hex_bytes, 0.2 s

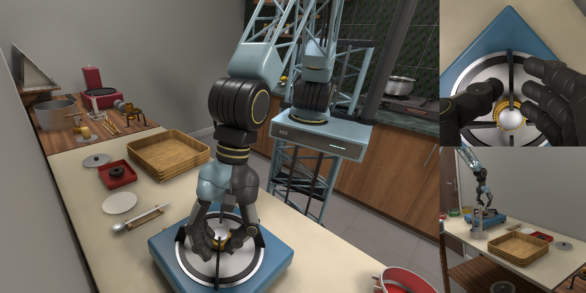R 9 379 308, -10 97 -22, -99 -8 11, 21, tips 0 -23 176, 30 20 178, 0 21 178, -30 21 178. Camera 534, 1 47 88, 100 -3 0

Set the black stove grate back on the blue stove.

7757EF5FD7FE8858A0D278007AE80080085F80180084E80080085B802
